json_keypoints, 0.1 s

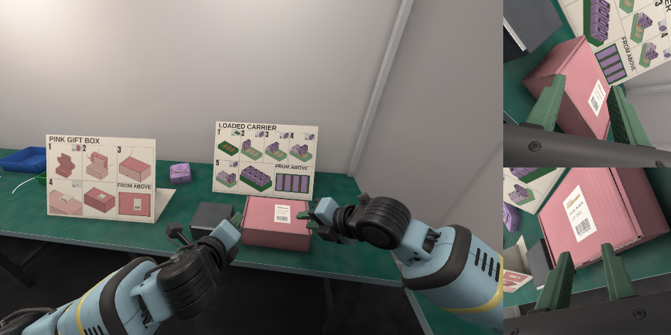R 594 -86 148, 55 51 -66, -15 -72 -68, 30. L 538 106 170, 91 -11 -39, 25 -61 75, 44. Base. Camera 203 11 568, 83 11 -55, 13 -99 0
{"right": {"points": [528.1, -146.5, 227.7, 598.0, -67.8, 165.0, 590.5, -103.7, 131.3]}, "left": {"points": [428.6, 119.6, 217.0, 546.1, 86.2, 194.1, 530.2, 125.7, 145.8]}, "base": [0.0, 0.0, 0.000]}

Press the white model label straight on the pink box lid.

{"right": {"points": [495.0, -170.5, 241.0, 571.6, -101.5, 173.4, 568.8, -149.7, 144.5]}, "left": {"points": [424.9, 152.9, 227.6, 537.2, 109.9, 193.9, 525.2, 165.0, 154.3]}, "base": [0.1, 0.2, 0.000]}
